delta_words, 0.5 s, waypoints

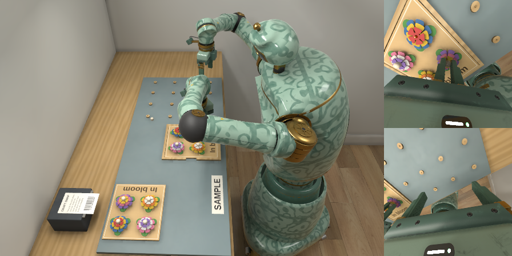R 45 782 1202, 1 100 1, 35 -1 94, 110. L 6 871 927, 0 100 0, 88 0 47, 13. Base. Camera 924, -2 68 73, 100 2 0

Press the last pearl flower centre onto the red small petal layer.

R left 2 near 1 close 40 L near 1 tipaway 0 open 10 B500500500
